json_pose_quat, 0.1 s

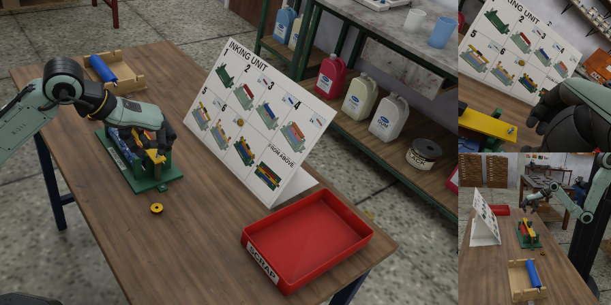R 307 -425 146, 6 -16 -99, 46 -87 17, 27, tips 20 34 148, 30 81 149, 8 81 149, -14 49 78. Camera -377 -648 776, 75 4 -66, 16 -98 12
{"arm": {"position": [0.307, -0.425, 0.146], "rotation": [0.083, 0.968, 0.236, 0.011], "gripper": 0.027, "thumb": [0.020, 0.034, 0.148], "index": [0.030, 0.081, 0.149], "middle": [0.008, 0.081, 0.149], "ring": [-0.014, 0.049, 0.078]}}

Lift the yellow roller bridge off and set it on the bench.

{"arm": {"position": [0.354, -0.397, 0.145], "rotation": [0.052, 0.955, 0.291, 0.011], "thumb": [0.019, 0.031, 0.149], "index": [0.030, 0.082, 0.150], "middle": [0.008, 0.081, 0.150], "ring": [-0.014, 0.049, 0.080]}}
